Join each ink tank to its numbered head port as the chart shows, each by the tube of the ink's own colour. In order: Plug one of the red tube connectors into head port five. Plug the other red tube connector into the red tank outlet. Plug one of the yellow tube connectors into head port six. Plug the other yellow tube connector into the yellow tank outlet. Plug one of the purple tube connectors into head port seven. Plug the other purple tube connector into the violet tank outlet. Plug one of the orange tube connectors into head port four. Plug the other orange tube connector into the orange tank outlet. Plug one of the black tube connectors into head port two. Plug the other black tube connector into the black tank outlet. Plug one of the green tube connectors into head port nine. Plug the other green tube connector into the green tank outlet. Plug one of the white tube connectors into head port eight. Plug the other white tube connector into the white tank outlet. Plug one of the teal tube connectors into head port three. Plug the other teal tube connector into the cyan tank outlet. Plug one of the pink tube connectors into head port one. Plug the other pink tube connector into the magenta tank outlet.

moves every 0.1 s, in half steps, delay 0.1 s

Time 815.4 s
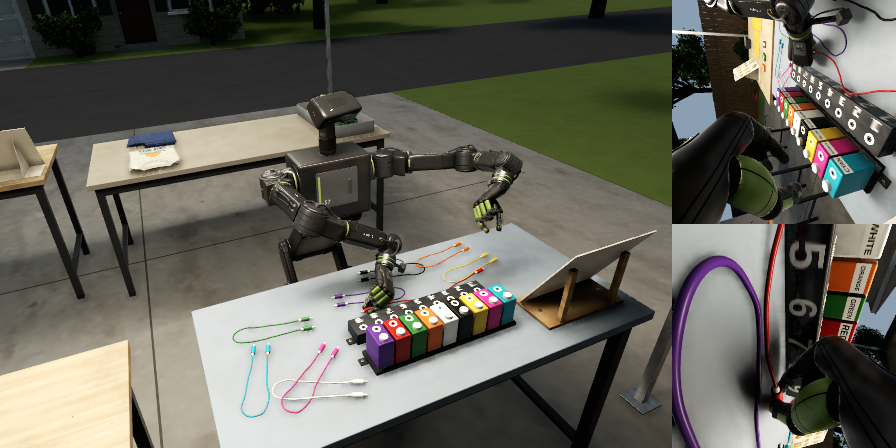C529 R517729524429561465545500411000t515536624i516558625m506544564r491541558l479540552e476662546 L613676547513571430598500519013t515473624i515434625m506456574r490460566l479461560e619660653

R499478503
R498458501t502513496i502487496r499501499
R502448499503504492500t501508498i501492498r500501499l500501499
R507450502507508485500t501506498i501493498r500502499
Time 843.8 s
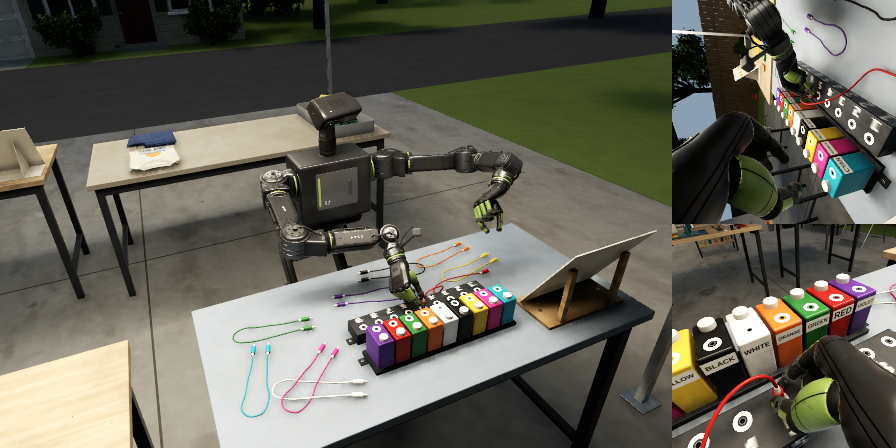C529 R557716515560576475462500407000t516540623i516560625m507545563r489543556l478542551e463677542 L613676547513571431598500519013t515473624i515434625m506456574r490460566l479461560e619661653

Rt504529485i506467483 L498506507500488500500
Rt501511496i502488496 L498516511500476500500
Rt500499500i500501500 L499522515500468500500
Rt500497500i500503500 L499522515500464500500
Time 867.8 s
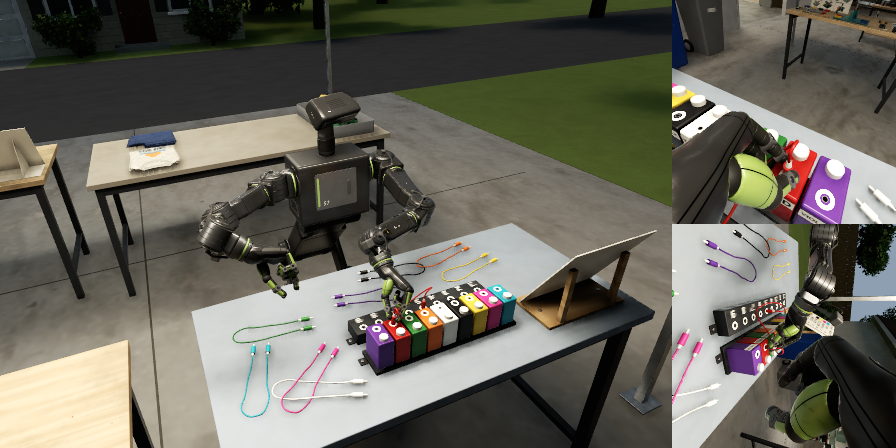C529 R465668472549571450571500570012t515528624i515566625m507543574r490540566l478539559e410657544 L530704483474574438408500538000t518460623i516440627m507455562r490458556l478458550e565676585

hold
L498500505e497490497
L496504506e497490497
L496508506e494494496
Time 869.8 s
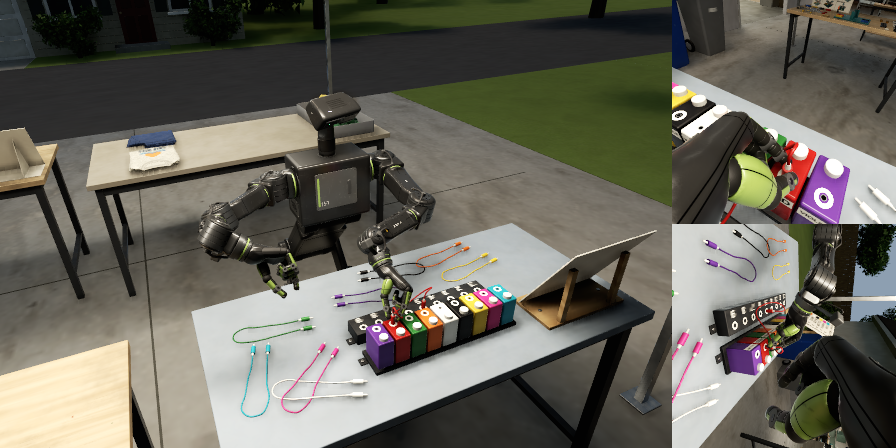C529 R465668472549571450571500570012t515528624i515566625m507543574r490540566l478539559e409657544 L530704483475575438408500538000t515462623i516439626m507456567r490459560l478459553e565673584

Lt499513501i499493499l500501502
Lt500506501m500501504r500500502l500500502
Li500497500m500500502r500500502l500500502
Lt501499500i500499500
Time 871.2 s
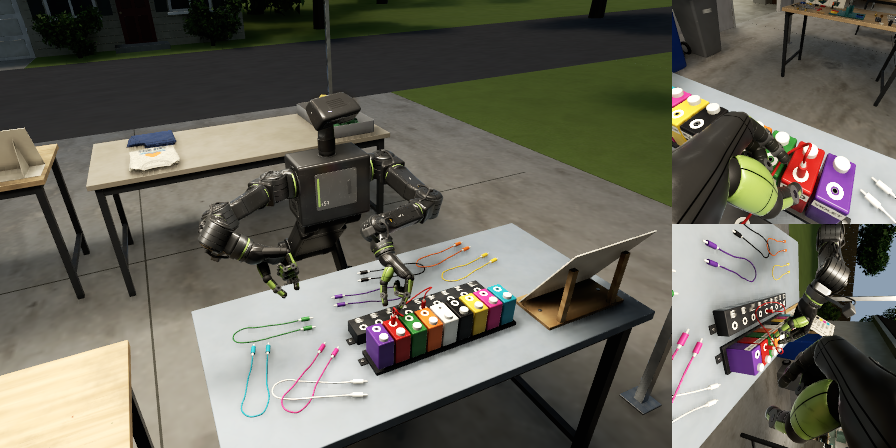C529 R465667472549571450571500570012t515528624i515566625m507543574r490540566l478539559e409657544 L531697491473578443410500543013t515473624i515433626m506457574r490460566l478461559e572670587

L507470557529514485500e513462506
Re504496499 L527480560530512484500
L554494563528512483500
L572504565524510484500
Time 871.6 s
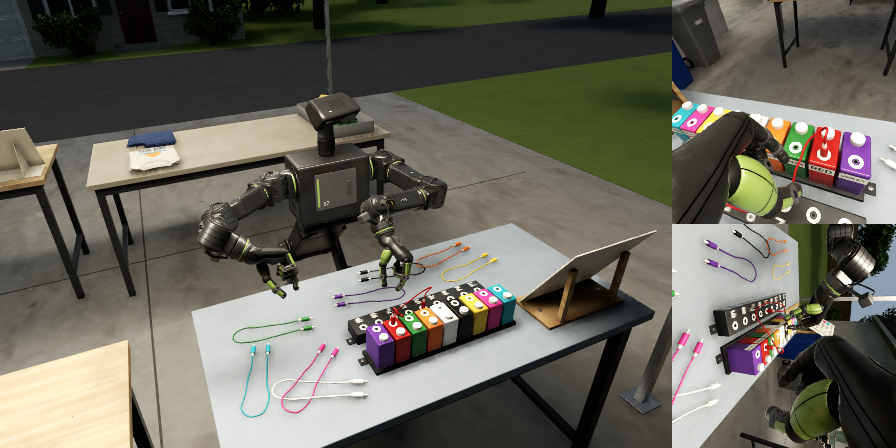C529 R464668472549571450571500570012t515528624i515566625m507543574r490540566l478539559e409657544 L533691503478590463415500552013t515473624i515433626m506457574r490460566l478461559e576662589

L578510565524508484500
L579512562524508484500e553488538
L577512563524508484500e552490540
L577512563523508483500e547494540
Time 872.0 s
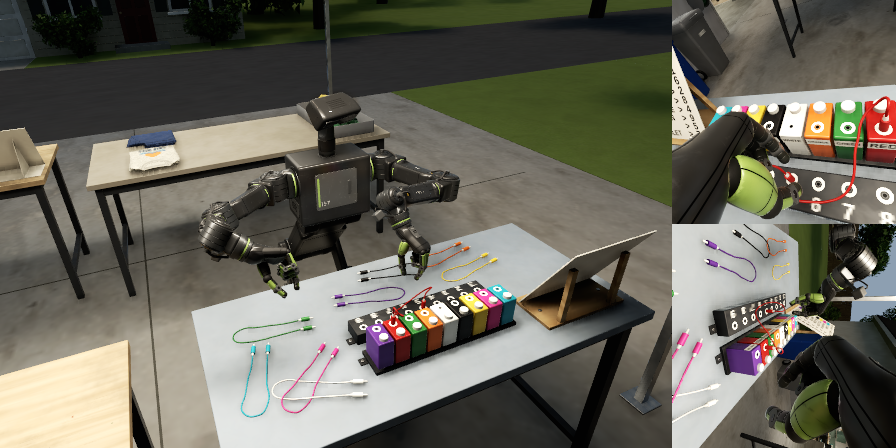C529 R465668472549571450571500570012t515528624i515566625m507543574r490540566l478539559e409657544 L549694518487597481418500558013t515473624i515433626m506457574r490460566l478461559e588660596

L577512563521508483500
L578514565523508483500
L575514563523508483500
L576512561521508483500
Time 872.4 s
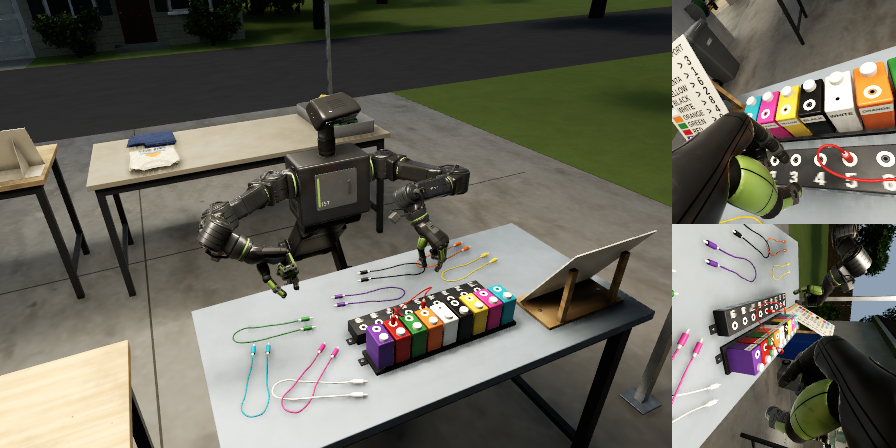C529 R465668472549571450571500570012t515528624i515566625m507543574r490540566l478539559e409657544 L567697532499600499422500563013t515473624i515433626m506457574r490460566l478461559e599659606

L577512563521508481500e538496550
L577514563521508481500e534490549
L575514563521508481500
L575514563521508481500
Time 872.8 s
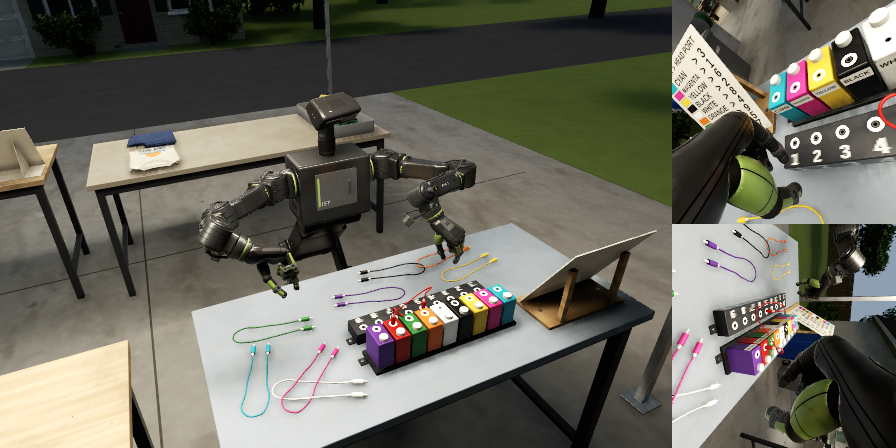C529 R465668472549571450571500570012t515528624i515566625m507543574r490540566l478539559e409657544 L584700546513598514426500568013t515473624i515433626m506457574r490460566l478461559e607658617

L577514563520508480500
L577516563518508480500
L575516563518508480500
L575516563520508480500e522502558
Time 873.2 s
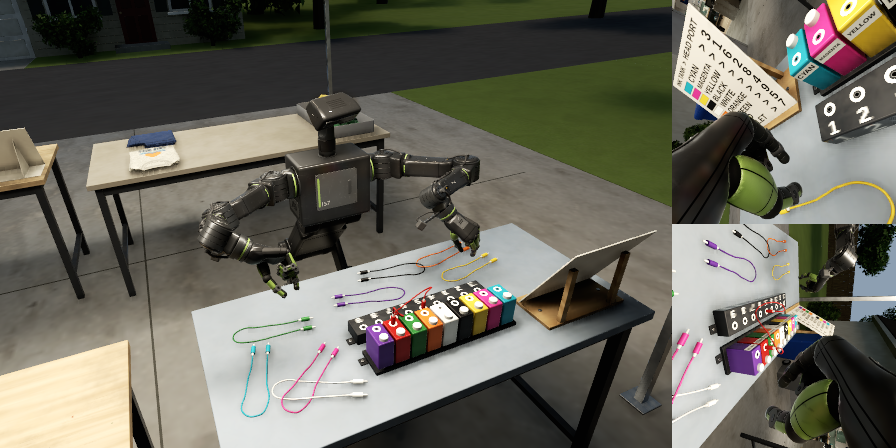C529 R465668472549571450571500570012t515528624i515566625m507543574r490540566l478539559e409657544 L601703560528592527431500572013t515473624i515433626m506457574r490460566l478461559e614659629

L576514565520508480500e517496558
L576514565518508478500
L575516563518508478500
L573520562516508479500
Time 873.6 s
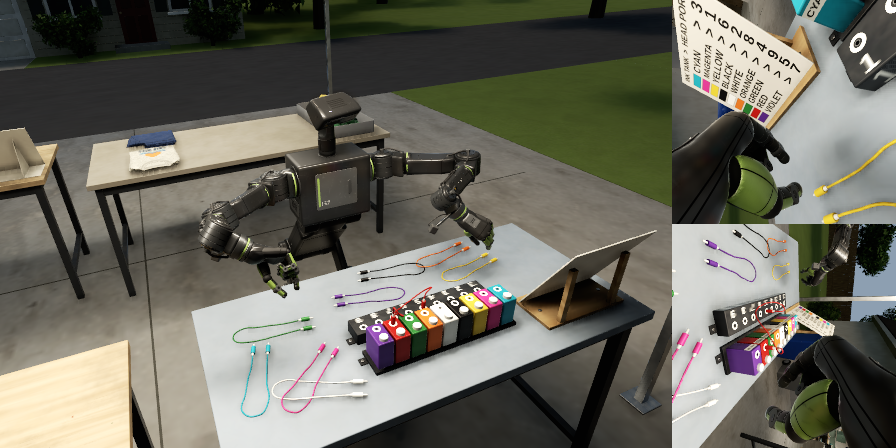C529 R465668472549571450571500570012t515528624i515566625m507543574r490540566l478539559e409657544 L619707574544582537436500576013t515473624i515433626m506457574r490460566l478461559e618659643

L558532551513506484500
L539546535508504488500
L519554516
L505550507501500497500
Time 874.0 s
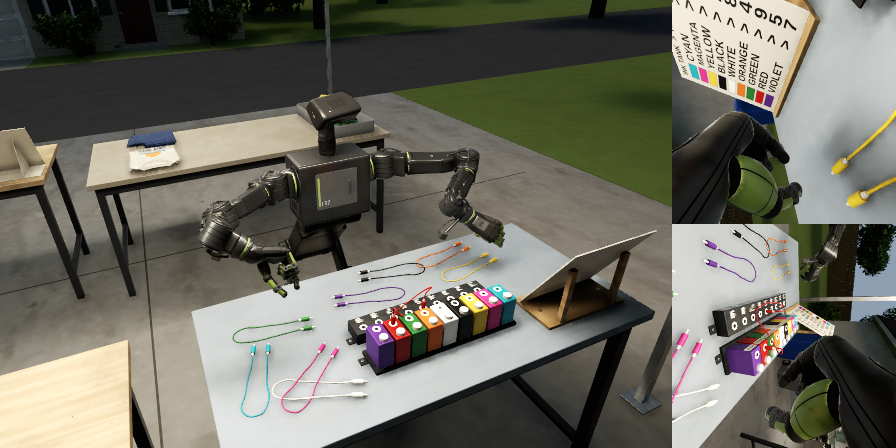C529 R465667473549571450571500570012t515528624i515566625m507543574r490540566l478539559e409657544 L632714585555572543439500580013t515473624i515433626m506457574r490460566l478461559e620663653

L498528501
hold
hold
hold
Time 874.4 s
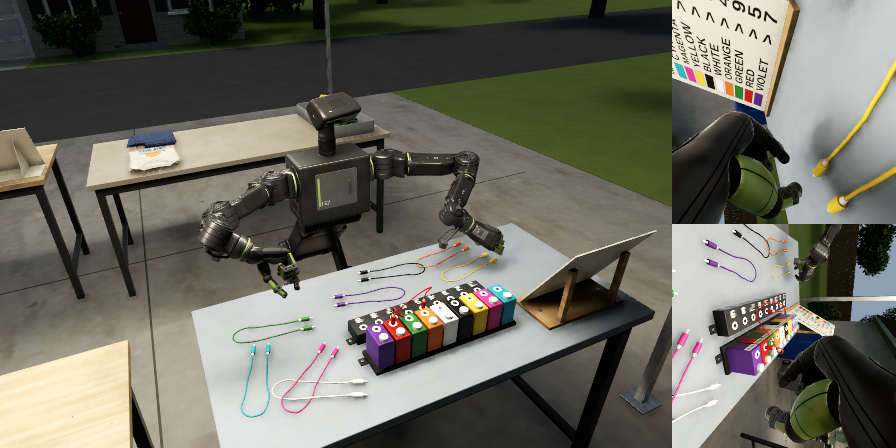C529 R465668472549571450571500570012t515528624i515566625m507543574r490540566l478539559e409657544 L633721585556571543439500580013t515473624i515433626m506457574r490460566l478461559e620665653

R499498503 L499512503504506494500
L497528503507510491500e500502489
L494536502507512491500
L496534501505510492500
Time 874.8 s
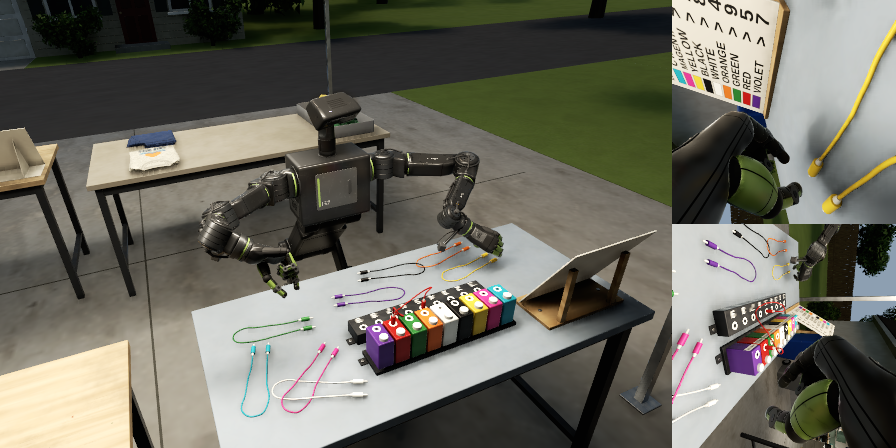C529 R465668472549571450572500570012t515528624i515566625m507543574r490540566l478539559e409657544 L632724585560567543442500582013t515473624i515433626m506457574r490460566l478461559e619666652

L496530501
L499522503
L499512503
hold
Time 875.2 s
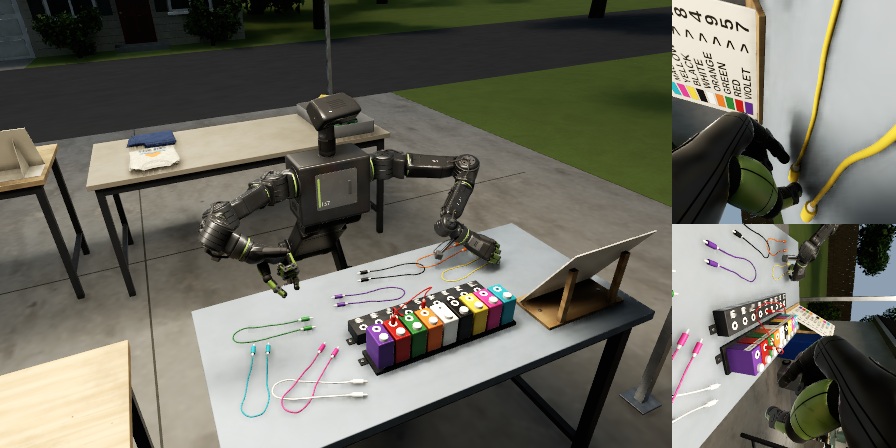C529 R465668472549571450571500570012t515528624i515566625m507543574r490540566l478539559e410657544 L632730585564564542446500584013t515473624i515433626m506457574r490460566l478461559e619668650

hold
hold
L501498502
L503500501
hold
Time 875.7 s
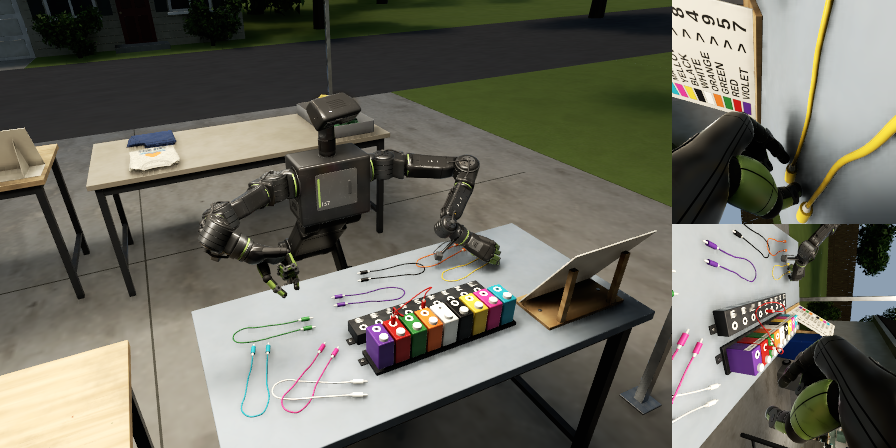C529 R465668472549571450571500570012t515528624i515566625m507543574r490540566l478539559e409657544 L632731585564564542446500584013t515473624i515433626m506457574r490460566l478461559e619668650

L501500502
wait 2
Lt501495500i501507500
hold
Li501508499
Lt500495500i501508499
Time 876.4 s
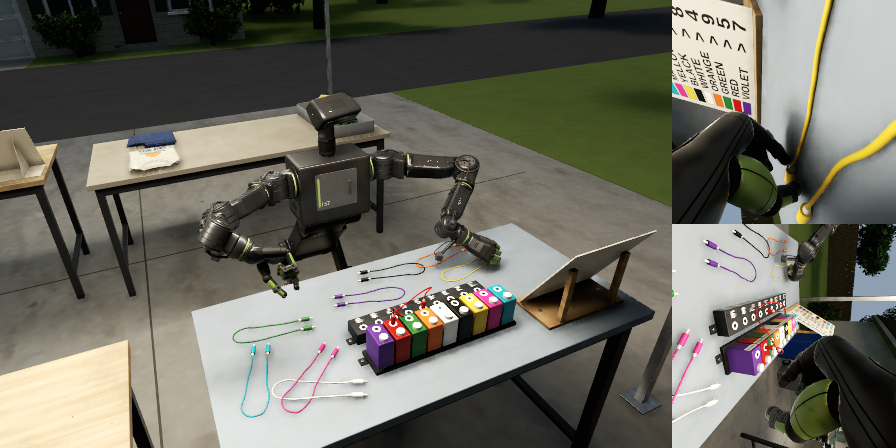C529 R465668472549571450571500570012t515528624i515566625m507543574r490540566l478539559e410657544 L632731585564564542446500584008t515470624i515436626m506457574r490460566l478461559e619668650

Li501507500
Lt500495500i501506500
Lt501497499i501504498
Lt501491497i501510496m500500498r500499498l501500499
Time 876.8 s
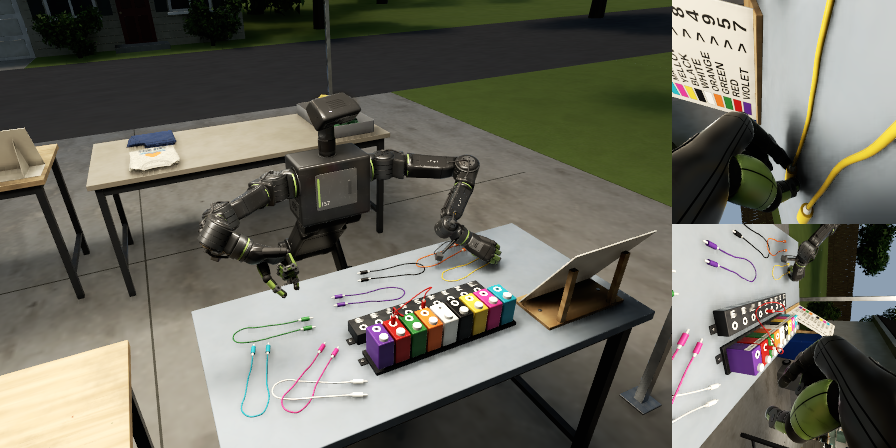C529 R465668472549571450571500570012t515528624i515566625m507543574r490540566l478539559e410657544 L632731585565564541446500584002t515467625i516442627m506457574r490460566l478461559e619668650

Lt502486495i503515494m500500497r500500497l501500497
Lt502484495i503516494m500500497r500500497
Li503517494m500500497r500500497l501500497
Lm500500497r500500497
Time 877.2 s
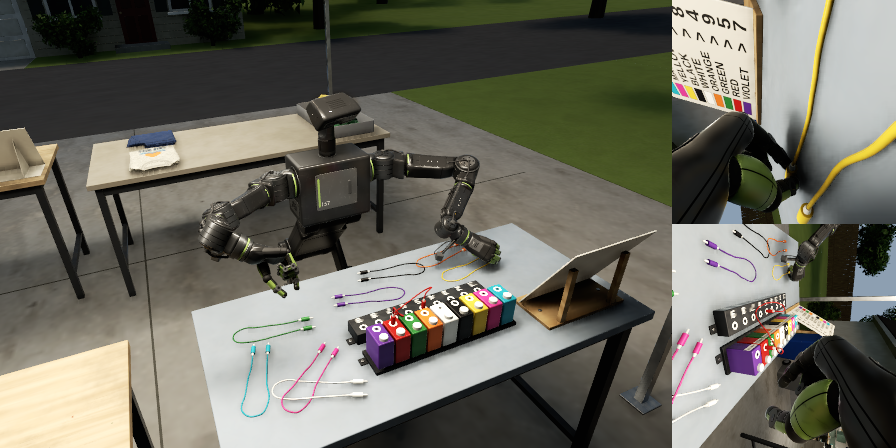C529 R465668472549571450571500570012t515528624i515566625m507543574r490540566l478539559e410657544 L632731585565564541446500584000t515465624i516442626m506456572r490460564l479461557e619668650

Lm500500497r500500497l500500498
Lm500500497r500500497l500500498
hold
Lm500500497r500499497l500499498
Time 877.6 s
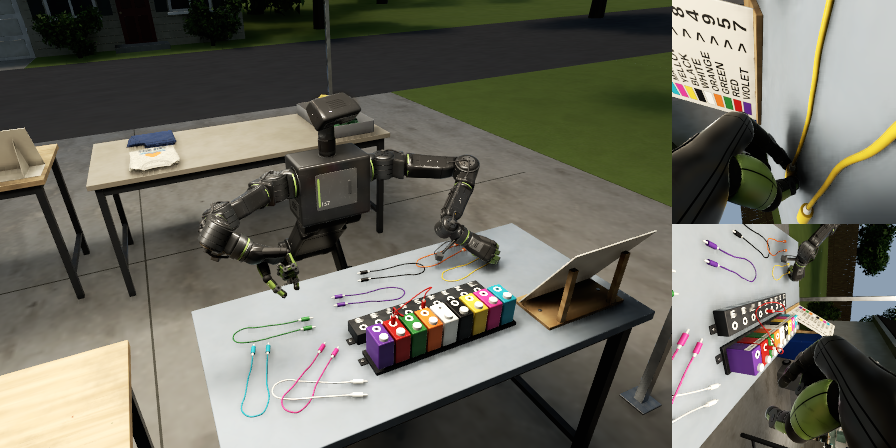C529 R465668472549571450571500570012t515528624i515566625m507543574r490540566l478539559e410657544 L632731585565564541446500584000t515465624i516443626m506456567r491460559l479460553e619668650

hold
Lt502485495m500500497
Lm500500497r499499499l500499499
R510500505 L500490504
R531506510500496500500 L500470504
R552512514500494500500 L498446501498500501500t501487496i502514495m500499499r500499499l500499499
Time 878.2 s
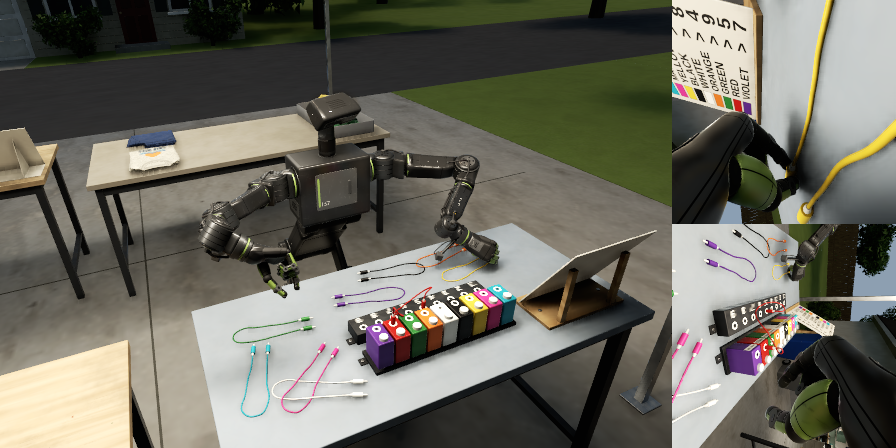C529 R465668472549571450572500570012t515528624i515566625m507543574r490540566l478539559e410657544 L632731586564564542446499584000t515465624i516443626m506456563r490459557l478459552e619668650

R568518517500494500500e517510494 L497430499497500503500t501492498i501509497
R578520520499492498500e524508489 L493418498493502511500t501494498i501508497m500499500
R581520521499490498500e532512488 L490404497489502517500t501493498m500500501r500499500l500500501
R574520519500492500500e533510490 L487396494486502520500
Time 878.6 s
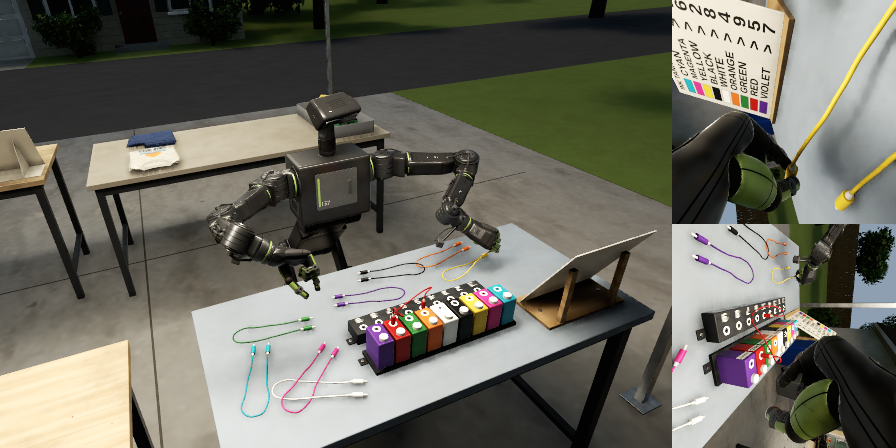C529 R480672475552571452568500574012t515528624i515566625m507543574r490540566l478539559e413659542 L632717585562568539447500585002t515466625i516443626m506455562r490458556l478458551e620664655

R559514516500494500500 L485392493485502523500i501507498m500501501r500500501l501501501
R538508509 L485394493487502522500
R515502505499498498500 L485394493487502522500
L485394495485502523500
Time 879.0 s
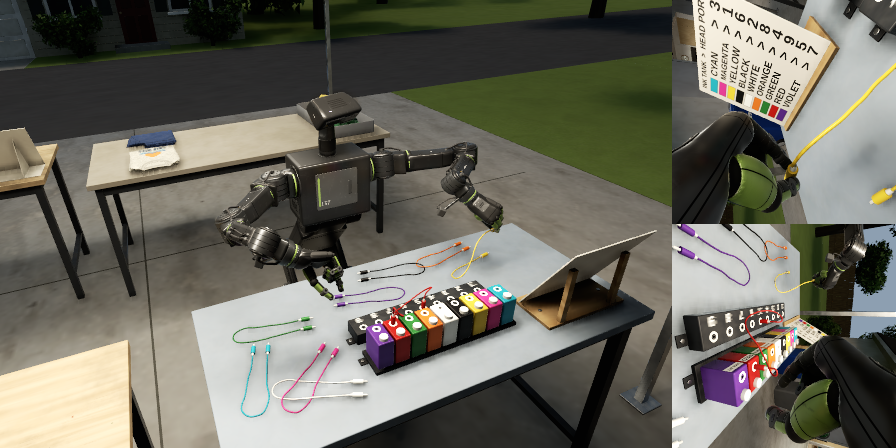C529 R493675478554571455564500577012t515528624i515566625m507543574r490540566l478539559e419661540 L628694583551581531448500585002t515466624i516443626m506456564r490458557l478459552e619658660

L485394495486502525500e496468500
L485396495488502524500e495464491
L485394493487502522500
L485396493487502522500
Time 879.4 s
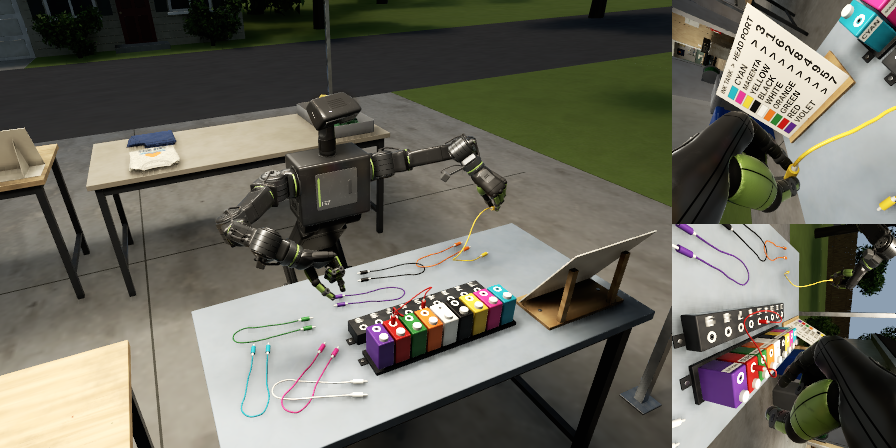C529 R494675479554571455564500577012t515528624i515566625m507543574r490540566l478539559e419661540 L625672581535591521449500586002t515466624i516443626m506456564r490458557l479459552e619651661

L487396494487502522500
L487394494487502522500
L485396495485502523500e486456475
L485396495485502523500
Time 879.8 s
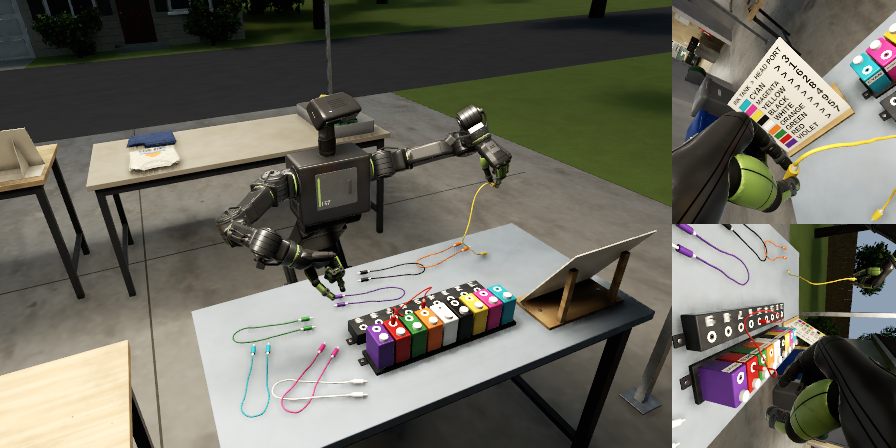C529 R494675478554571455564500577012t515528624i515566625m507543574r490540566l478539559e419661540 L622650578520597512451500587002t515466624i516443626m506456564r490458557l479459552e617644656

L485396495488502524500
L488398496488502524500
L492400501486502525500
L510418522486502525500
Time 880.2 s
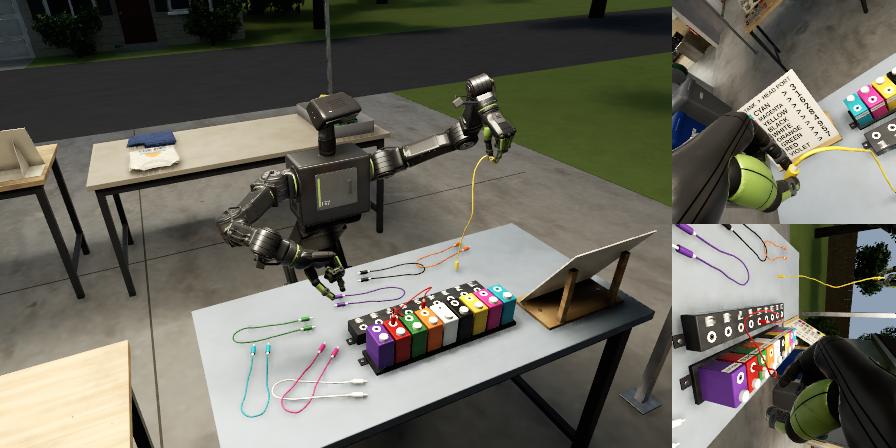C529 R494675479554571455564500577012t515528624i515566625m507543574r490540566l478539559e419661540 L618627576501600501452499588002t515466624i516443626m506456564r490458557l479459552e613633649

R499498503 L537450552485500527500
L551498566486500525500
L545544558487500518500e530552561
L526576535493500511500e528566564
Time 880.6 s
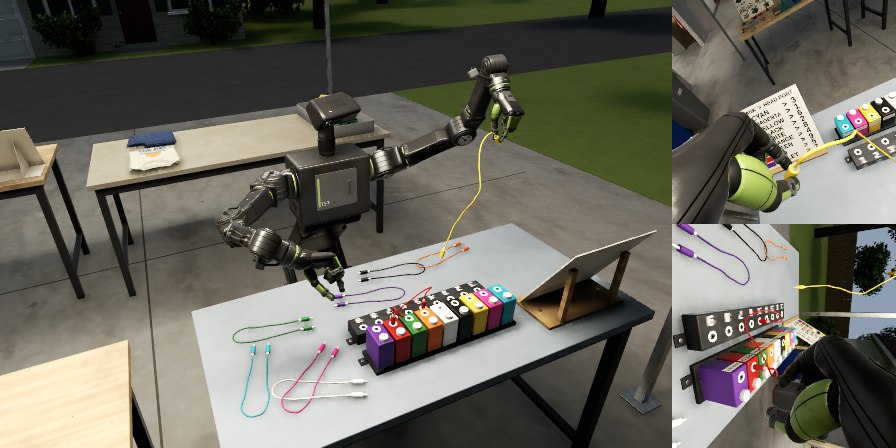C529 R493675478554571455564500577012t515528624i515566625m507543574r490540566l478539559e419661540 L624617584482598491453500588002t515466624i516443626m506456564r490458557l479459552e612632652

L503592514
L488598496
L478598491500498500500t501491497i502509497
L468592489498496501500t501489497i502511496m500499500r500499499
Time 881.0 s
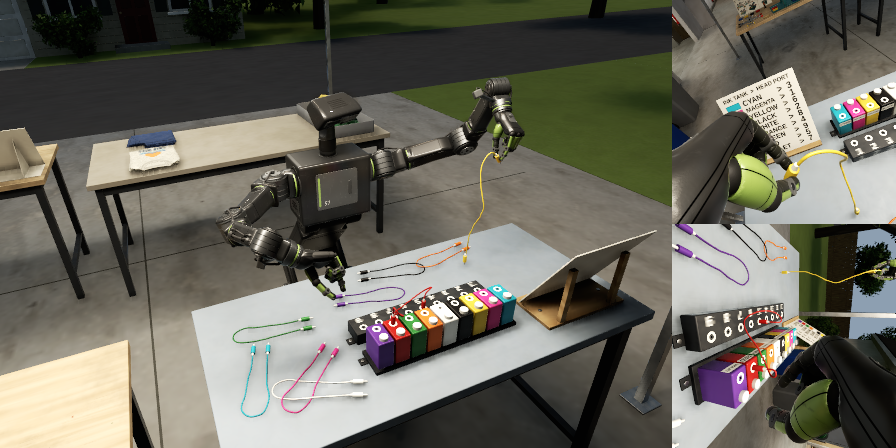C529 R494675479554571455564500577012t515528624i515566625m507543574r490540566l478539559e419661540 L626636588477597488453500588002t515466624i516443626m506456564r490458557l479459552e618647665

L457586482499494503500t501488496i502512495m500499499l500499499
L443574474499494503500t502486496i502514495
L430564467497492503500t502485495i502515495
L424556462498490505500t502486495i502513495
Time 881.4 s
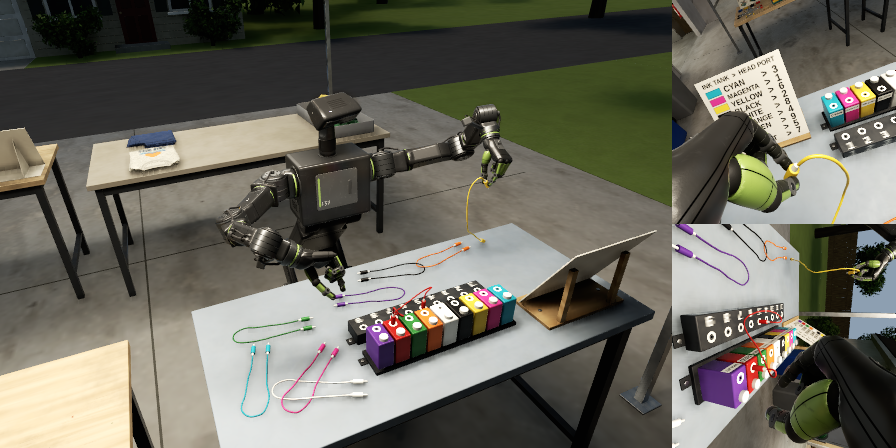C529 R494675479554571455564500577012t515528624i515566625m507543574r490540566l478539559e419661540 L617656584476596486450500586001t515466624i516443625m506455563r490457556l478458551e618655673

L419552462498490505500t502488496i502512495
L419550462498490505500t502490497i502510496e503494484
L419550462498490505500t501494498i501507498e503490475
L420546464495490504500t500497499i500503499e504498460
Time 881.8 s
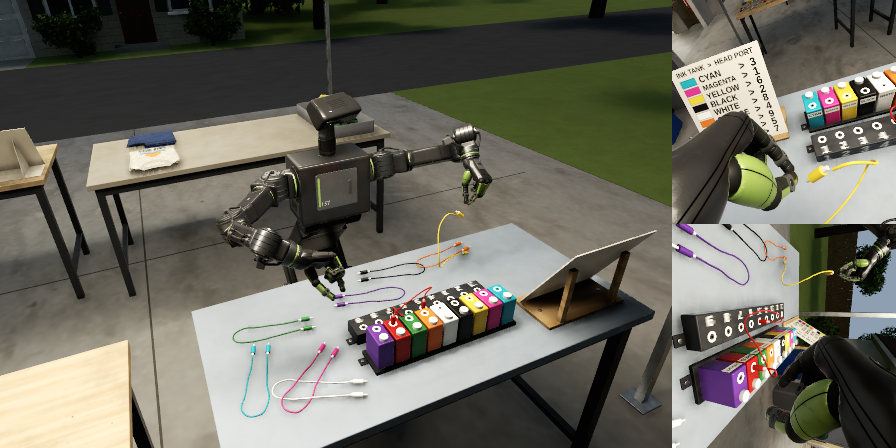C529 R494675478554571455564500577012t515528624i515566625m507543574r490540566l478539559e419661540 L600669576474595483443499582000t516460623i517449623m506455563r490457556l478458551e619656671

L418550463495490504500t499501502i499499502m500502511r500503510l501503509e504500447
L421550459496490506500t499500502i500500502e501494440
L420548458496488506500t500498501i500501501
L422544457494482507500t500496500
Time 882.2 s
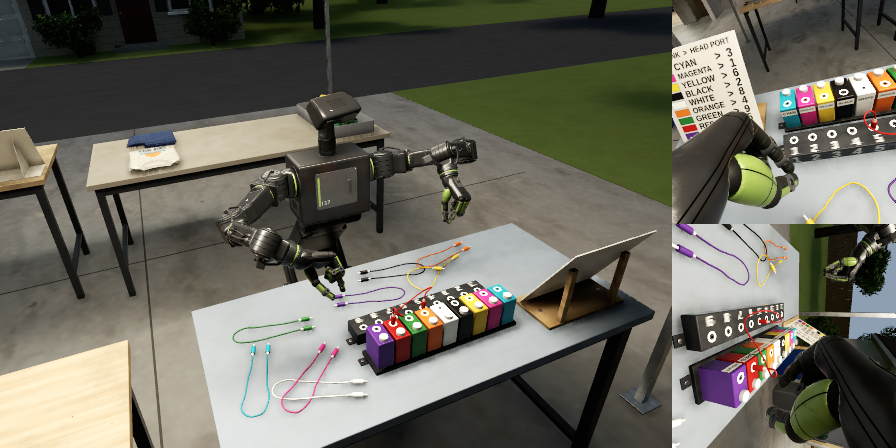C529 R494675478554571455564500577012t515528624i515566625m507543574r490540566l478539559e419661540 L583680567473594478437500578000t515462624i516447626m506457571r490460564l479461558e619655661

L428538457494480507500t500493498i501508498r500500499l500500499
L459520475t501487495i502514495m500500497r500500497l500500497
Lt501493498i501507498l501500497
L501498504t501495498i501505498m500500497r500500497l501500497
